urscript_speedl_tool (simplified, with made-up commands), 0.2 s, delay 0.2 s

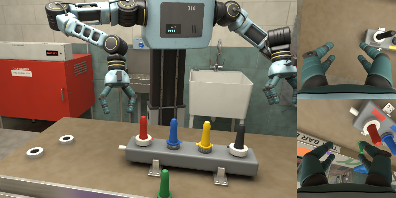R -102 275 705, 5 92 -39, 95 7 29, 62, tips 18 -39 131, 19 39 131, -19 39 131, -19 -39 131. L 469 242 720, 4 90 -42, -100 6 4, 60, tips 19 38 131, 19 -38 131, -19 -38 131, -19 38 131. Base. Camera 493, 0 32 95, 100 0 0

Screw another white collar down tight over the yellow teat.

right: speedl(in_tool([0.204, -0.021, 0.066, 0.03, 0.30, -1.60]), a=5)
right: rq_move(112)
right: set_thumb([0.000, 0.000, 0.000])
right: set_index([0.000, 0.000, 0.000])
right: set_middle([0.000, 0.000, 0.000])
right: set_ring([0.000, 0.000, 0.000])
left: speedl(in_tool([0.000, 0.000, 0.000, 0.00, 0.00, 0.00]), a=5)
left: rq_move(118)
left: set_thumb([0.000, 0.000, 0.000])
left: set_index([0.000, 0.000, 0.000])
left: set_middle([0.000, 0.000, 0.000])
left: set_ring([0.000, 0.000, 0.000])
set_base([0.000, 0.000, 0.00])
